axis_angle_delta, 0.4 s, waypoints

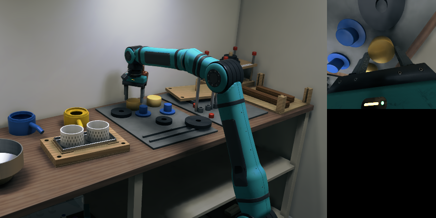R 815 247 59, 0 0 -100, 66 75 0, 71. Base. Camera -971 903 749, 85 -39 -36, -40 -92 6

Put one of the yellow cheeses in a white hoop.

position: -2.2 2.3 3.7; rotation: 0.59 -0.60 -0.54 0.2; gripper: 7.0
base: 0.0 0.0 0.0
